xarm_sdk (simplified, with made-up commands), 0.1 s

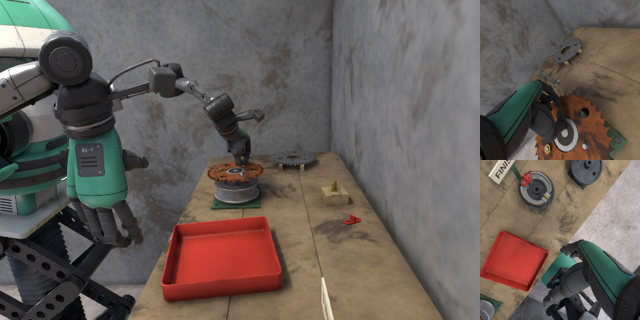R 451 -336 1045, 1 74 -67, -1 -67 -74, 96, tips 15 -12 123, 21 106 124, 4 106 125, -13 107 122, -28 104 102. L 566 169 912, 1 -1 -100, -26 -96 1, 2, tips 18 -35 106, 19 -58 108, 7 -45 62, -10 -43 56, -22 -42 51. Base. Camera 654 -775 1249, -10 94 -32, 99 8 -7
right.set_servo_cartesian([451.3, -336.1, 1045.4, -131.9, 0.2, -0.6])
right.set_gripper_position(850)
right.move_thumb(15.0, -12.1, 123.0)
right.move_index(21.1, 105.7, 124.2)
right.move_middle(4.0, 106.4, 125.3)
right.move_ring(-12.5, 106.7, 121.6)
right.move_little(-28.2, 104.4, 102.2)
left.set_servo_cartesian([565.7, 169.5, 912.0, 179.6, -0.6, -15.3])
left.set_gripper_position(20)
left.move_thumb(17.9, -34.5, 105.5)
left.move_index(18.8, -58.3, 108.2)
left.move_middle(6.6, -45.2, 62.4)
left.move_ring(-10.1, -42.7, 55.8)
left.move_little(-21.9, -41.7, 50.5)
base.move(0.0, 0.0, 0.0)

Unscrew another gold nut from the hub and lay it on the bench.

right.set_servo_cartesian([451.1, -336.1, 1045.4, -131.9, 0.2, -0.6])
right.move_thumb(14.9, -12.0, 123.1)
right.move_index(21.1, 105.6, 124.2)
right.move_ring(-12.6, 106.7, 121.6)
right.move_little(-28.2, 104.3, 102.2)
left.set_servo_cartesian([563.9, 170.0, 911.1, 180.1, -0.3, 10.1])
left.set_gripper_position(0)
left.move_thumb(17.8, -40.5, 103.3)
left.move_index(19.4, -50.3, 103.6)
left.move_middle(6.6, -45.2, 62.3)
left.move_ring(-10.6, -42.2, 56.4)
left.move_little(-21.5, -41.7, 50.4)
base.move(-0.1, -0.1, 0.0)
